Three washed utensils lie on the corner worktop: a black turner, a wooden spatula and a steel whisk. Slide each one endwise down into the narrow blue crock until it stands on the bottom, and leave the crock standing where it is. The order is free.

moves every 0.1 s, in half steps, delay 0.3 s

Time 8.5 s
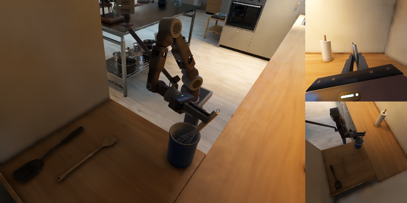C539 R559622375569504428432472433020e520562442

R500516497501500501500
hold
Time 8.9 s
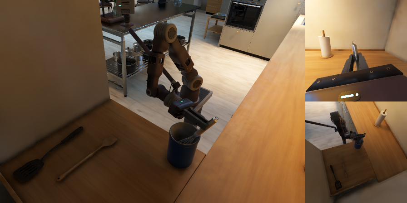C539 R559629374569507428432472433020e516566439

hold
hold
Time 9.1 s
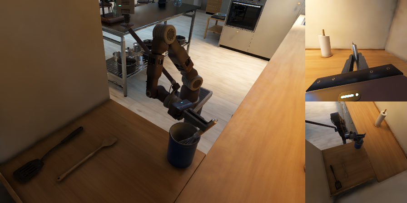C539 R559630374569508428432472432020e515566438

hold
hold
R500500500
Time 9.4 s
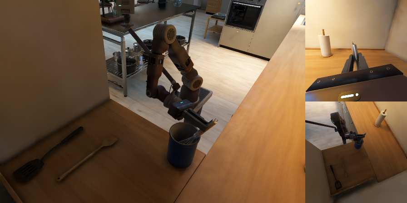C539 R559630374569508428432471432020e515566438

hold
R493498507
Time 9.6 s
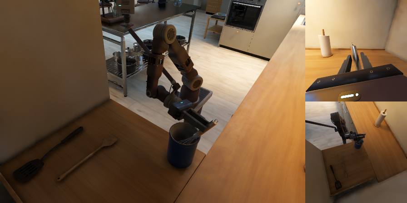C539 R559630374569508428432471432040e515566438

R484492518
R476488530
R471484536500500500497
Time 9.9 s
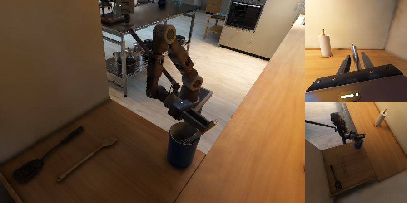C539 R559630374569508428432472432040e515566438

R458486529504506501500
R439494518511514502500
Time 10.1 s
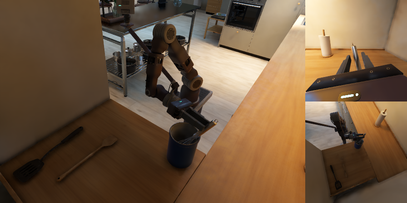C539 R557629376569508428432472432040e516565440

R417502509516522503500
R397508504517532505500
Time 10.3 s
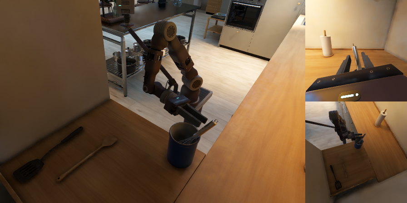C539 R554628380569508428432472432040e516564443

R385514502520538505500
R381522501521540503500
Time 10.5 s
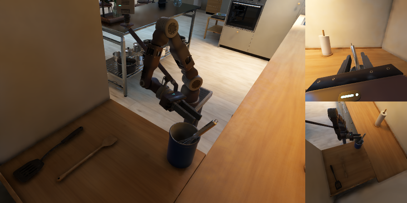C539 R547627382565512425429474435037e518562447

R381530501523542502500
R382536499521544500500
